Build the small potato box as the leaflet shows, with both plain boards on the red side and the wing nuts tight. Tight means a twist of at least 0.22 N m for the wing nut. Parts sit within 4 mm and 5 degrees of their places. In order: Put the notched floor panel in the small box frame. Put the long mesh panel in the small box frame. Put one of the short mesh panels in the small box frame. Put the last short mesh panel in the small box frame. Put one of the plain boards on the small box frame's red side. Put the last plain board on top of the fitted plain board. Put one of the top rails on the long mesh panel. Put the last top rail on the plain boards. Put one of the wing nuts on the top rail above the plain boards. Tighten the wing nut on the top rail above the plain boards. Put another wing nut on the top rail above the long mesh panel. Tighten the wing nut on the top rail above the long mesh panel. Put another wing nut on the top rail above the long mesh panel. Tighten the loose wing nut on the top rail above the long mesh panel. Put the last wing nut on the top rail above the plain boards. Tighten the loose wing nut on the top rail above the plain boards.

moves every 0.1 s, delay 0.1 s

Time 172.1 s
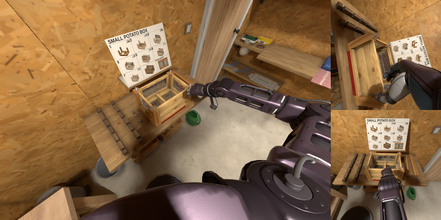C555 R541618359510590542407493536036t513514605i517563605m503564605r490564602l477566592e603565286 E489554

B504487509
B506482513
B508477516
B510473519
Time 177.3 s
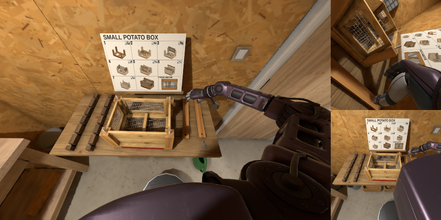C555 R542637360501597524401497516053t512506605i517572605m503572605r490572603l477575592e594573294 E489554

R489547500485495499500
R491536499488498499500
R494523499492500499500
R497511499
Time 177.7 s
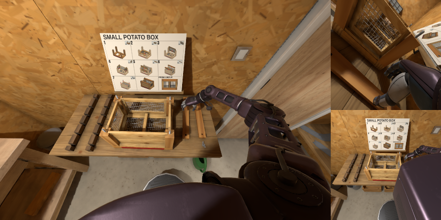C555 R539654360500600505401500511054t513506605i517572605m503572605r490572603l477575592e582583300 E489554

R499503499
R499500499500500500500
R499499499
hold
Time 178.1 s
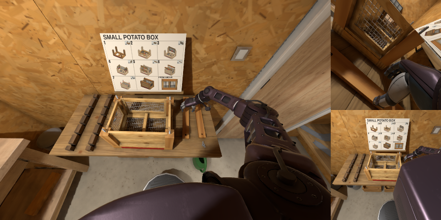C555 R538654360500600505401500511054t513506605i517572605m503572605r490572603l477575592e581583301 E489554

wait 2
R500499500
R501499500
R500499500
hold
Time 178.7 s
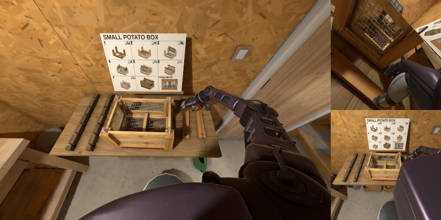C555 R539654360500600505401500511054t513506605i517572605m503572605r490572603l477575592e581583301 E489554

hold
R499512499
R499524500
R498529500
R498529500501500499500
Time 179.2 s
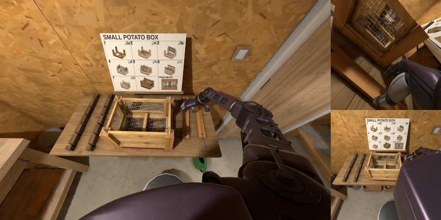C555 R539663361500600504401499511054t513506605i517572605m503572605r490572603l477575592e575588302 E489554

R498525501
R499519500
R499511499
hold
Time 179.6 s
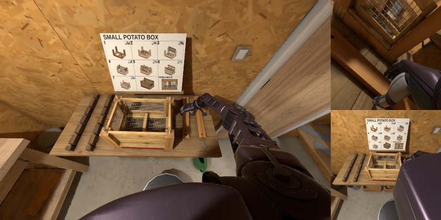C555 R539671361501600505401500511054t513506605i517572605m503572605r490572603l477575592e567593303 E489554

hold
R500499499
Rt500504500i500495500m500495500r500496500l500496500
hold
Rm500495500r500496500l500496500
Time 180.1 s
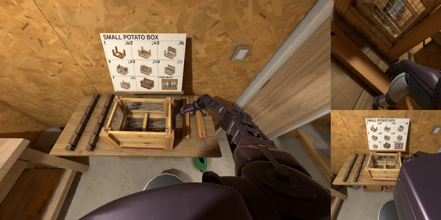C555 R539672361501600505401500511050t513507605i517570605m503570605r490571603l477572592e567593303 E489554

Rt500503500i500495500m500495500r500495500l500496500
Rt500504500i500495500m500495500r500495500l500496500
Ri500495500m500494500r500495499l500496500
Rt500500499i500499500m500499500r500494499l500495500
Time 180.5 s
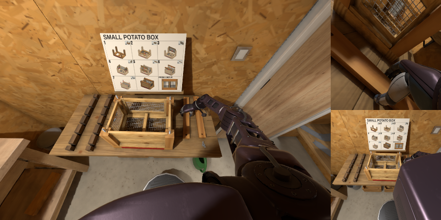C555 R539672361501600505401500511042t513510605i517565605m503565606r490565603l477567592e567593303 E489554

Rt501510499i500496499m500498499l500494500
Rt501522496i500491498m500496498r500499500
Rt502529493i500487497m500493498r500498500
hold
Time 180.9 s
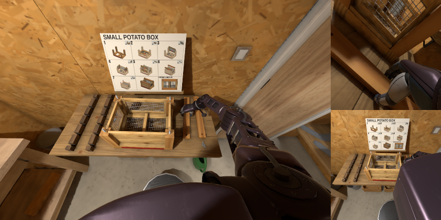C555 R539672361501600505401500511039t513512604i517564605m503564605r490564602l477561592e567593303 E489554

Rt501528493i500484497m500490498r500496499l500498500
hold
hold
R499497499
R499485499
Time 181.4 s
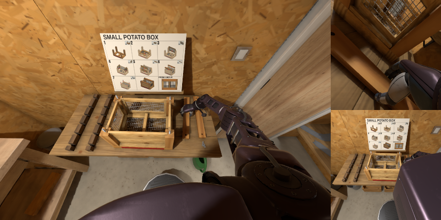C555 R539671361501600505401500511038t513512604i518563605m503564605r490564602l477559592e567593303 E489554

R499470499e526481500
R500457499
R500449498499500500500
R499443499
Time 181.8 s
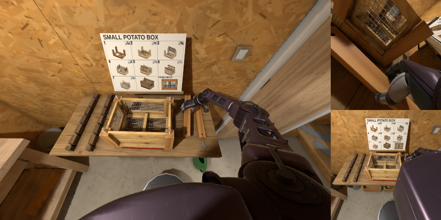C555 R539655361501600505401501511038t513512604i518563605m503563605r490564602l477559592e580583302 E489554

R499440499
R499438499e520469498
R499438499e516470498
R498438500e511473499
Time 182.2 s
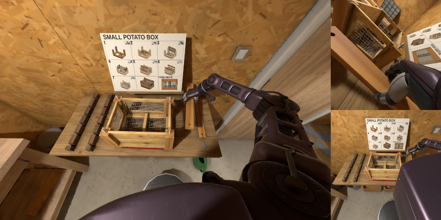C555 R538625361501600505401501511038t513512604i518563605m503563605r490564602l477559592e589570300 E489554

R497440501499503501500e508475500
R495449503496515502500
R492460506493526502500
R490475508492533502500
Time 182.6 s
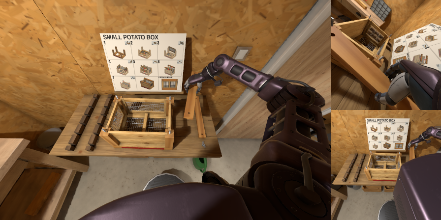C555 R536605363500600498407500537038t513512604i518563605m503563605r490564602l477559592e591561300 E489554

R489487509492536503500
R490494508493532503500
R491496506494526502500
R493496504495520502500
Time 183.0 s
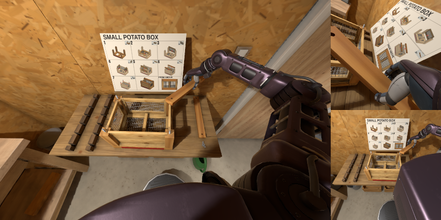C555 R533603366494599490430503571038t513512605i518563605m503563605r490564602l477559592e591558301 E489554

R495497502497513501500t500528493
R498498500499506501500
hold
R499499498
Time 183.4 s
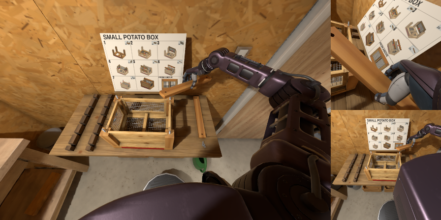C555 R532602367491599488439504579038t513512605i518563605m503563605r490564602l477559592e591558301 E489554

hold
hold
B498506498
B495517494
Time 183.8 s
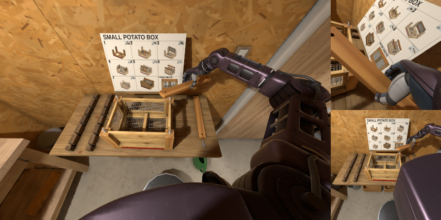C555 R531603367490599488439504579038t513512605i518563605m503563605r490564602l477559592e590558301 E489554

B491529489
B488539485
B486548482
R499498498500501499500 B484556479
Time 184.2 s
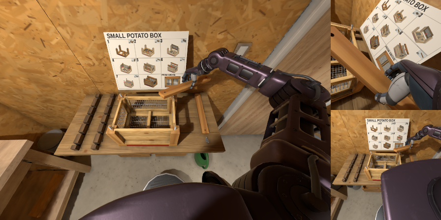C555 R531602367491599488439504579038t513512605i518563605m503563605r490564602l477559592e590558301 E489554

B482560477
R499499499500500500500 B482561476
B483560477
B484557478
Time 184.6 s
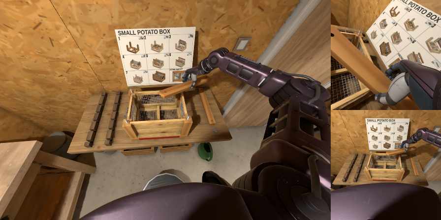C555 R532602367491599488439504579038t513512605i518563605m503563605r490564602l477559592e591558302 E489554

R500500500 B485551480
B487543483
B490533488
B493522492
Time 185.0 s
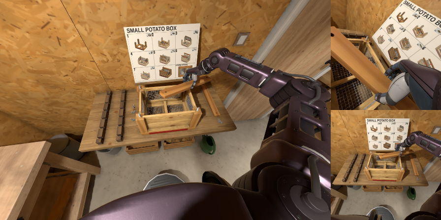C555 R533602367491599488440504580038t513512605i518563605m503563605r490564602l477559592e593558303 E489554

B497510496
hold
hold
hold
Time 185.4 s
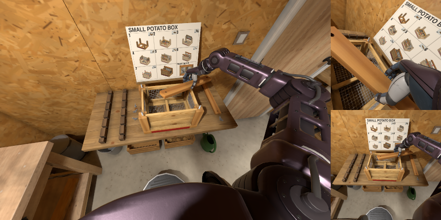C555 R532603367491599488440504580038t513512605i518563605m503563605r490564602l477559592e590558301 E489554

hold
hold
hold
Rt499528493i499484496m501491497r501497500
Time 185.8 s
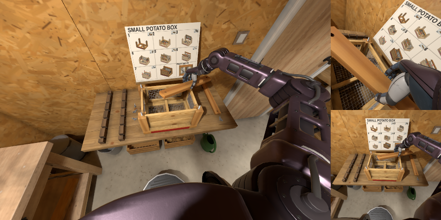C555 R532602367491599488439504579038t513512605i518563605m503563605r490564602l477559592e591558301 E489554

hold
hold
R488499506501505498500
R476500514503510496500
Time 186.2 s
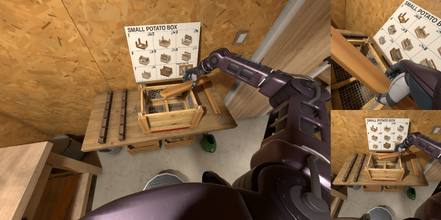C555 R530603368491599488442505581038t511512604i517563605m504564605r490564602l477559592e589558303 E489554

R465501522504515495500t502528493
R459502527505518494500
R455502529505520493500
R455502529505520493500
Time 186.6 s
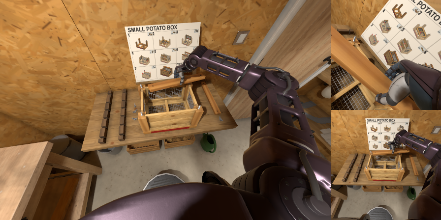C555 R512604381499600496468504595038t511512604i517563605m504564605r490564602l477559592e573558314 E489554

R460505526505518494500
R468508520505515495500t503528493i500485497
R481511511503509497500
R492513504502504499500
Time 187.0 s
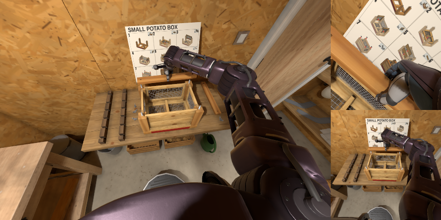C555 R502609389505600500486501599038t512512605i517563605m504564605r490564602l477559592e554560320 E489554

R499509500
hold
hold
hold
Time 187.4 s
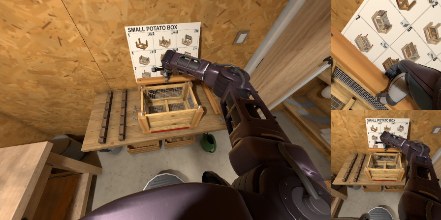C555 R501610389505600501487500599038t512512605i517563605m504564605r490564602l477559592e553561320 E489554

hold
hold
R499499498
R498499498
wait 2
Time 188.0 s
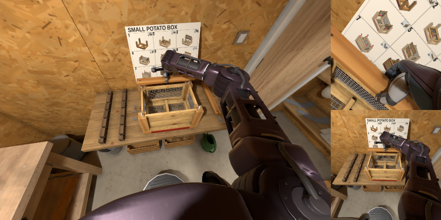C555 R501611389505600501486500599038t512512605i517563605m504564605r490564602l477559592e552561320 E489554

R499498498
Rt503528493r500496499
R500501500499499500500
R500506501498498501500
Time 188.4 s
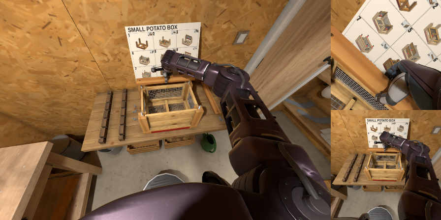C555 R501611390504600500485501599038t513512605i517563605m504563605r490563602l477559592e552561320 E489554

R499506501498498501500
R499503500
hold
hold
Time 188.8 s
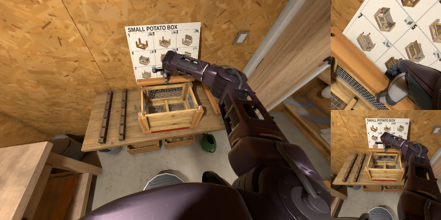C555 R501613390504600498484502599038t514512605i517563605m504563605r490563602l477559592e551562320 E489554

hold
R500498499500499500500
R499498500500498501500e501497500
Re501496500
hold
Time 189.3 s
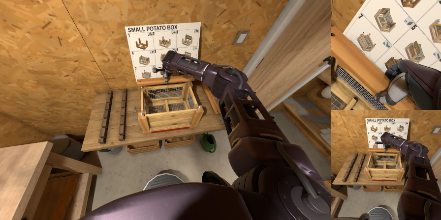C555 R501613390503600498482502598038t514512605i517563605m504563605r490563602l477559592e552562320 E489554

hold
hold
R500500498
R500502498499499500500
